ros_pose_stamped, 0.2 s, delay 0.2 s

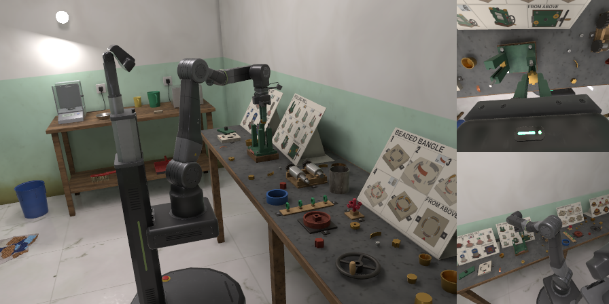R 489 202 212, 0 -3 -100, 4 -100 3, 20. Base. Camera -61 -1618 688, 19 93 -32, 97 -22 -8
pose: {position: {x: 0.4891, y: 0.2024, z: 0.2120}, orientation: {x: 1.000, y: 0.020, z: 0.001, w: 0.016}}
gripper: {position: 0.0200}
base: {forward: 0.0000, left: 0.0000, turn_left: 0.000}

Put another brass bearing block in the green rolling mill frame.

pose: {position: {x: 0.4721, y: 0.2057, z: 0.1968}, orientation: {x: 0.994, y: 0.015, z: 0.001, w: 0.108}}
gripper: {position: 0.0001}
base: {forward: 0.0000, left: 0.0001, turn_left: 0.000}
